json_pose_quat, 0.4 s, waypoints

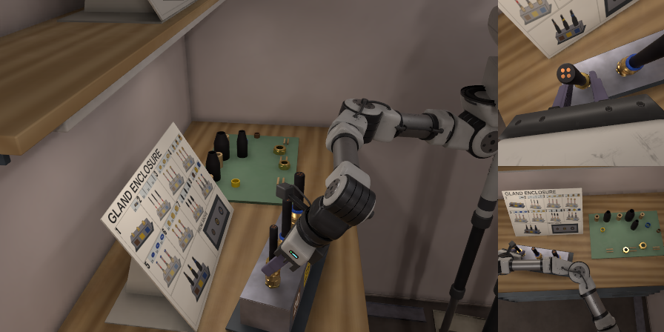R 678 504 138, 56 -13 -82, -23 -97 -1, 32. Base. Camera 563 1127 708, 22 -84 -49, -97 -24 -1
{"arm": {"position": [0.678, 0.504, 0.138], "rotation": [0.032, 0.946, -0.113, 0.301], "gripper": 0.032}, "base": [0.000, 0.000, 0.000]}

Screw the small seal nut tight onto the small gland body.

{"arm": {"position": [0.672, 0.503, 0.138], "rotation": [0.029, 0.864, -0.059, 0.499]}}
